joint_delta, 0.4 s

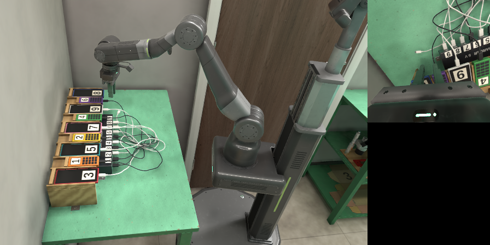R joints 8 47 59 0 74 -6, 660 -152 136, 0 0 -100, 4 100 0, 21. Torso joints 357. Camera 335 990 895, -1 -79 -61, -99 -7 11

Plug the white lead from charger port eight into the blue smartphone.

R533491536501473758506
